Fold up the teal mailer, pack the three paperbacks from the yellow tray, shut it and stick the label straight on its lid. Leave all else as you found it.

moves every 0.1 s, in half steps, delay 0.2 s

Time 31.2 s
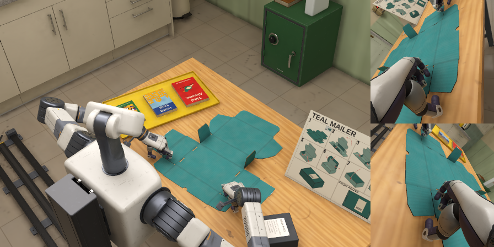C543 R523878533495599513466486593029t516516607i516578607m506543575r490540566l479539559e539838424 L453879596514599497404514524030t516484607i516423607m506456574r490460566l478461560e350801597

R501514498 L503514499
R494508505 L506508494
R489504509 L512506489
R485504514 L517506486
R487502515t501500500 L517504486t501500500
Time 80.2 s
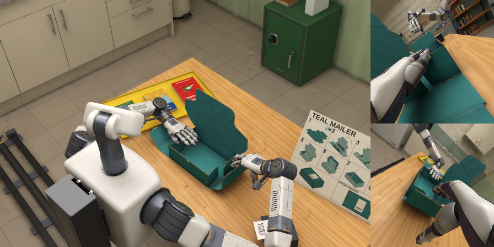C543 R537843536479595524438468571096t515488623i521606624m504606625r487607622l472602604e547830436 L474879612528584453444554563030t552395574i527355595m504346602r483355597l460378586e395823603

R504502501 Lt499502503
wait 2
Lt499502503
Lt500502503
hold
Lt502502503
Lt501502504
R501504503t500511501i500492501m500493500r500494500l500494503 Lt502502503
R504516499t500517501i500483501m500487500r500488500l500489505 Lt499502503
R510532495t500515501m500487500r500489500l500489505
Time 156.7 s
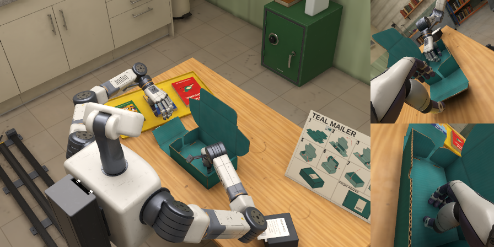C543 R502876579500600500480500598029t515524624i521569625m504569625r488570621l473572609e535839479 L454853638524592470440538570058t515495625i521423626m504421625r488423621l472423609e385808608

Rt501498501 L515542492t500488500r500502500
Ri500503501 L513542492t500492499i500506499m500504499
L511538491t500497500i500501500m500501500
L512538489t501492499i500504499m500503500
Ri500504501 L517540486t502478496i500508498m500505499
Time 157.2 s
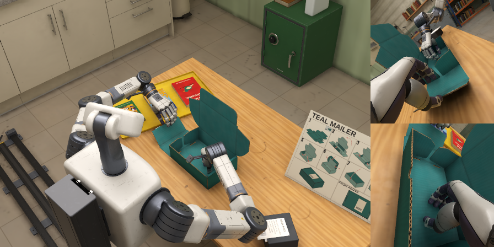C543 R502876579500600500480500598029t515524624i521569625m504569625r488570621l473572609e535839479 L458862635526592469440540569037t515482624i521431625m504429625r488428621l472426609e388812607

L520540483t504464492i499513496m500507498e509514497
L520532483i499511497r500506500l500507500e511510499
Rt502499501i500505501 L511522491t500505501i500490502m500495501r500499500l500500499
Lr500499500l500499500
Li501488503l500496500
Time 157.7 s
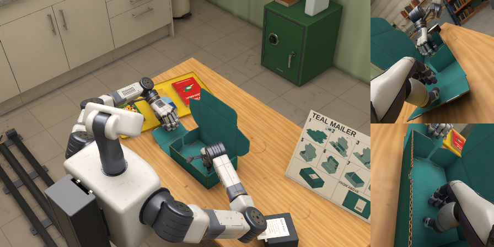C543 R502876579500600500480500598029t515524624i521569625m504569625r488570621l473572609e535839479 L460869633525592469440540570005t517458619i520442622m504435623r488429621l472427609e389814607

Lr500499500
Rt502497501 Lt499504501
hold
Ri501504500 Lt499496501i500506500m500504501r500505500l500505500
Lt500495500m500504500
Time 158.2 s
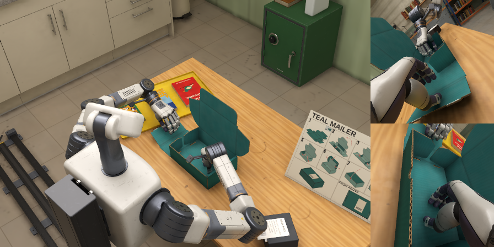C543 R502876579500600500480500598029t515525624i521569626m504569625r488570621l473572609e535839479 L460869632526592469441540570033t515477624i521429626m504429625r488428622l472426609e389814607

Lt500495500i500506500m500505500r500505500l500505500
Lt500495500i500506500m500506500r500505500l500505500
Lt500496500i500506500r500505500l500505500
Lt500496500i500506500m500505500r500505500l500505500
Ri500501500 Lt500495500i500506500m500506500r500505500l500505500
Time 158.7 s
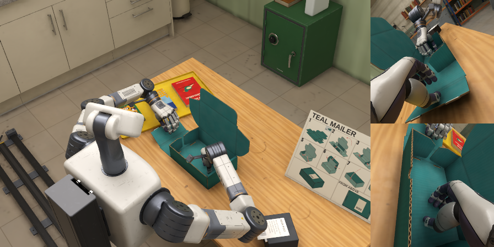C543 R503876579500600500480500598030t515525625i522571625m504569625r488570621l473572609e535839479 L460869632526592469441540570022t515472624i521436626m504434625r488434622l472432609e389814607

Lt500495500i500506500m500506500r500505500l500505500
Rt502496500i499500500 Lt500495500i500507500m500506500r500505500l501505500
Ri499500501 Lt500495500i500507500m500506500r500505500l501505500
Ri499499501 Lt500495500m500506500r500505500l500505500
Rt502497501 Lt500495500r500505500l500505500
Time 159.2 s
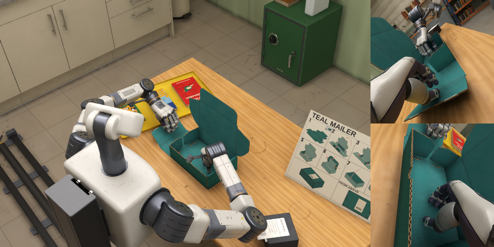C543 R502876579500600500480500598030t515525624i521571625m504569625r488570621l473572609e535839479 L460869632526592469441540570006t515465625i521445626m504443626r488442622l472440609e389814607

Rt502498501 Lt500495500r500504500
Lt500494498i500502499m500502499
Rt502499501 Lt500495498i500501499
Rt503499501 Lt500496498
Lt501496499
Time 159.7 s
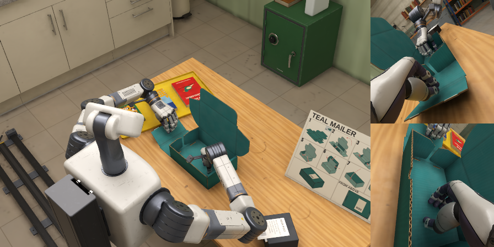C543 R502876580500600501480499598031t515523624i521570626m504569625r488570621l473572609e535839479 L460869632526591469441540570000t515460625i521451625m504450625r488449622l472447609e389814607

Lt501495499
Ri500499500
Rt503499501 Lt501495499
Lt501496499
Lt501497499i500499500
hold
Ri500499499
Lt501496498
hold
Rt503499501 Lt501495498
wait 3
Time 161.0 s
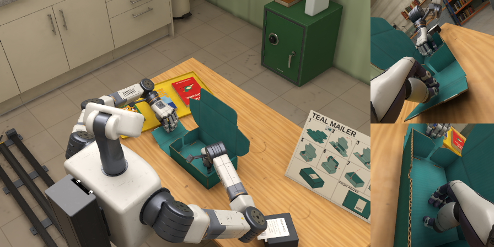C543 R503876579500600500480500598029t516525625i521569625m504569625r488570621l473572609e535839479 L460869632526592469441540570000t514461624i521452625m504450625r488449622l472447609e389814607

Rt502498500
hold
hold
Ri500501501
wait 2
L501500503t500499500i501495501m499496501r499496501l499497501
Rt501499502i500502501 L501496503t500517502i502477504m499485503r499482503l497482503
L501492503t500536501i503457503m499467502r499462502l498468501
L501492503t500540499i500455499m500459499r500462499l500466497
Ri500502500 L501490503t500530498i499470497r501474497
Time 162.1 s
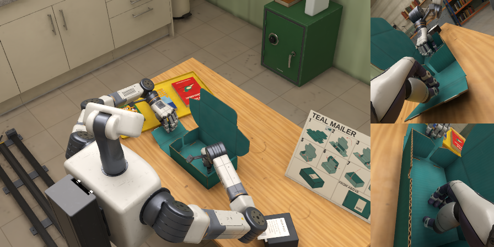C543 R503876579500600500480500598029t515525624i521568625m504569625r488570621l473572609e535839479 L460869632526592469441540570013t514469626i522442628m503441627r486438624l470436612e388814607

Rt501497500 L501490504t501519497i498487497m501484498r501487497l503490497
L503488505t502512497i499496498l502493497
L503488503t501507498l501492497
L501486503t500501500l500495498
L501488504t499495501
